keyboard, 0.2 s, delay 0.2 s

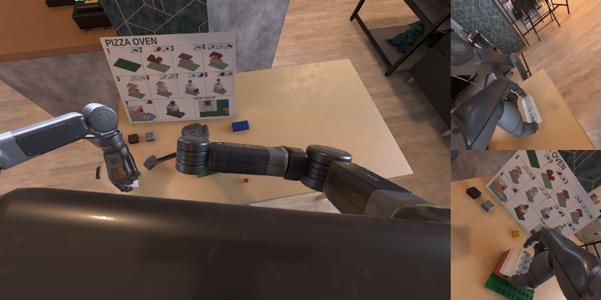R -93 588 262, 8 100 3, -25 -1 97, 45, tips 18 2 124, 19 81 126, 6 45 63, -10 43 56, -22 42 51. L -310 632 173, 0 100 0, -24 0 97, 39, tips 15 -9 124, 15 -81 125, 6 -45 63, -10 -43 56, -22 -42 51. Base. Head 5 66. Camera 692, 0 92 40, 100 0 0

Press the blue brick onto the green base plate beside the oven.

R> d20 r2 w18 q12 j1 z18 thumb -1 -2 0 index -2 6 0 middle 0 0 3 ring 0 -1 4 little 0 -1 4 L> d42 r18 w15 x16
